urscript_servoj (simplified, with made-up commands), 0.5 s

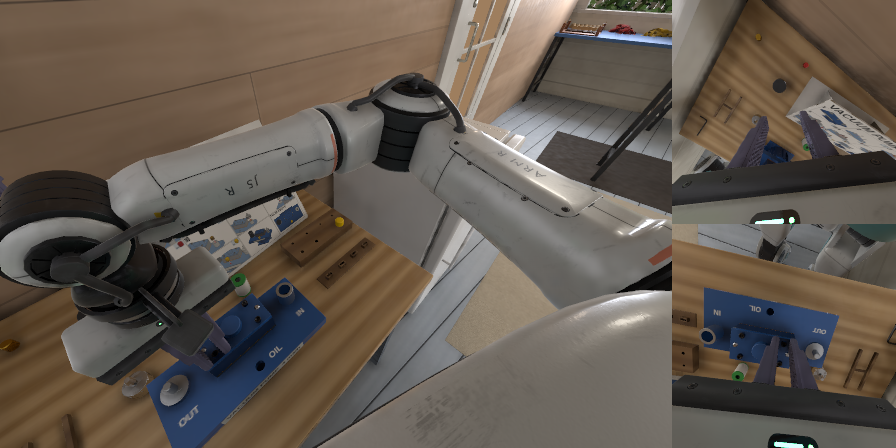R joints 94 0 -89 101 -85 90 -103, 318 79 935, 0 0 -100, -41 91 0, 18. L joints 115 38 -99 70 -73 103 -83, 540 282 1087, 0 0 -100, 91 -41 0, 54. Torso joints 342. Base. Camera 143 -34 1312, 63 -29 -72, -42 -91 0
right: servoj([1.6483, -0.0077, -1.5505, 1.7630, -1.4901, 1.5757, -1.7908])
right: rq_move(220)
left: servoj([2.0156, 0.6706, -1.7352, 1.2166, -1.2816, 1.7980, -1.4453])
left: rq_move(146)
set_torso([0.342])
set_base([0.000, 0.000, 0.0000])

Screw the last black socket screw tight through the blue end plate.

right: servoj([1.6356, -0.0081, -1.5391, 1.7622, -1.5002, 1.5890, -2.3130])
right: rq_move(255)
